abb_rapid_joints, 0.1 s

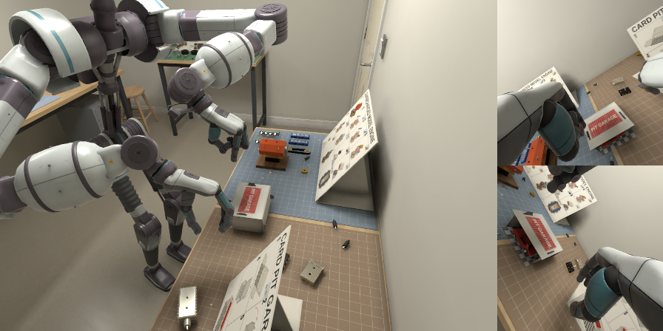R joints 53 61 -46 125 34 -61 15, 653 -260 141, 30 -24 -92, 79 60 10, 45, tips 22 25 153, 30 91 155, 6 91 155. L joints 111 23 -103 124 49 -100 121, 586 -42 209, 9 2 -100, -94 -33 -9, 0, tips 30 -54 100, 26 -59 154, 8 -54 93. Torso joints 511. Base. Camera 1037 -635 702, -45 68 -58, 85 53 -4
T_ROB_R: MoveAbsJ [52.8,61.3,-45.9,124.7,34.0,-60.6,15.4], vmax, fine, tool0;
T_ROB_R: g_MoveTo 45.4;
T_ROB_R: Set_thumb [21.6,25.3,153.1];
T_ROB_R: Set_index [29.7,91.0,154.6];
T_ROB_R: Set_middle [6.1,91.2,154.9];
T_ROB_L: MoveAbsJ [111.1,23.0,-103.3,124.0,48.7,-100.4,120.8], vmax, fine, tool0;
T_ROB_L: g_MoveTo 0.0;
T_ROB_L: Set_thumb [29.7,-54.1,99.9];
T_ROB_L: Set_index [25.8,-59.4,153.6];
T_ROB_L: Set_middle [8.1,-54.5,93.1];
Set_torso [511.0];
Set_base [0.0,0.0,0.0];

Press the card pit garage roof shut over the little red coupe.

Stop;
